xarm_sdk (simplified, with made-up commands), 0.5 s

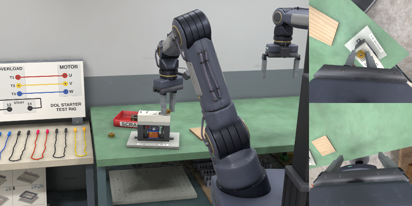R 450 -76 238, 0 0 -100, 0 -100 0, 110. L 359 362 129, 0 0 -100, -64 76 0, 32. Base. Camera -1059 454 577, 96 -3 -29, -3 -100 0
right.set_servo_cartesian([450.2, -76.2, 237.6, 179.9, 0.1, 0.0])
right.set_gripper_position(850)
left.set_servo_cartesian([358.9, 362.4, 128.9, -180.0, 0.2, -139.9])
left.set_gripper_position(244)
base.move(0.0, 0.0, 0.0)

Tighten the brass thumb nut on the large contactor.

right.set_servo_cartesian([450.2, -76.1, 237.6, 180.0, 0.1, 0.0])
left.set_servo_cartesian([358.9, 362.8, 128.2, -180.0, 0.1, -76.7])
